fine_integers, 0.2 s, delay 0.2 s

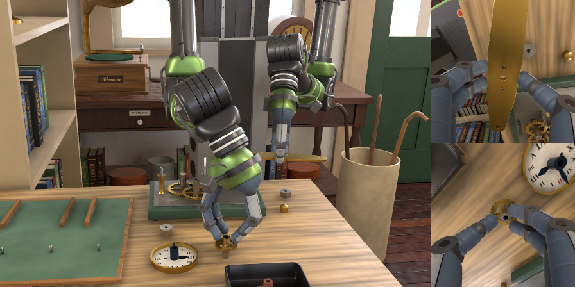R 631 -295 52, -5 -4 -100, -77 -64 7, 12, tips 0 -15 145, 12 15 147, -12 14 146. L 398 -79 88, -2 2 -100, 88 -47 -3, 32, tips 0 25 145, 12 -24 146, -12 -24 146. Base. Camera 1266 -558 441, -89 33 -32, 34 94 2
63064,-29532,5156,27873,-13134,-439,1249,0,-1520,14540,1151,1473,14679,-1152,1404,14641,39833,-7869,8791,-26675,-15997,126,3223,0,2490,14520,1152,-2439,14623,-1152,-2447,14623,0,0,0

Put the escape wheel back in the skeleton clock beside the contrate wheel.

63117,-29488,4353,27873,-13143,-427,1021,0,-1317,14541,1152,1218,14682,-1151,1199,14643,39824,-7879,8896,-26677,-15998,122,1737,0,639,13855,1152,-850,14136,-1151,-1009,14197,13,3,5
